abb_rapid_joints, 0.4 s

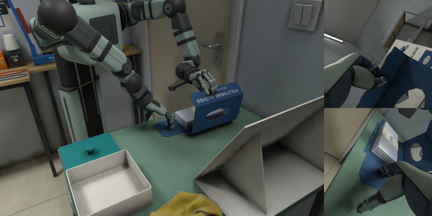R joints 114 28 34 118 17 19 -56, 446 -108 18, -7 -6 -100, 76 65 -9, 81, tips 13 -11 103, 17 89 104, 3 91 105, -11 90 102. L joints 106 -8 3 88 -69 62 -74, 613 -32 158, 76 -40 -51, -35 41 -84, 0, tips 14 -29 104, 19 -42 106, 3 -41 103, -10 -40 102. Torso joints 713. Base. Camera 895 -732 516, -49 72 -48, 84 55 -4
T_ROB_R: MoveAbsJ [114.1,28.4,34.0,117.8,16.6,18.6,-55.8], vmax, fine, tool0;
T_ROB_R: g_MoveTo 80.6;
T_ROB_R: Set_thumb [13.1,-10.7,103.2];
T_ROB_R: Set_index [17.4,88.9,104.2];
T_ROB_R: Set_middle [3.4,90.8,104.8];
T_ROB_R: Set_ring [-10.7,89.9,101.8];
T_ROB_L: MoveAbsJ [105.7,-7.7,2.6,88.4,-69.2,61.8,-74.3], vmax, fine, tool0;
T_ROB_L: g_MoveTo 0.0;
T_ROB_L: Set_thumb [14.1,-29.4,104.3];
T_ROB_L: Set_index [18.7,-42.4,105.5];
T_ROB_L: Set_middle [2.7,-41.1,103.2];
T_ROB_L: Set_ring [-10.2,-39.9,101.6];
Set_torso [713.4];
Set_base [0.0,0.0,0.0];

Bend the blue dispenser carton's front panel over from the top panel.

T_ROB_R: MoveAbsJ [113.8,28.0,33.9,117.3,17.1,17.9,-55.5], vmax, fine, tool0;
T_ROB_R: Set_thumb [13.3,-10.3,103.4];
T_ROB_R: Set_index [17.5,88.9,104.2];
T_ROB_R: Set_middle [3.4,87.8,105.8];
T_ROB_R: Set_ring [-10.6,89.9,101.8];
T_ROB_L: MoveAbsJ [124.1,2.0,22.6,103.5,-21.7,47.4,-45.6], vmax, fine, tool0;
T_ROB_L: g_MoveTo 26.1;
T_ROB_L: Set_thumb [12.4,-16.2,103.9];
T_ROB_L: Set_index [19.5,-63.5,103.6];
T_ROB_L: Set_middle [2.7,-55.6,105.3];
T_ROB_L: Set_ring [-10.1,-57.0,102.5];
Set_base [0.0,0.1,0.0];
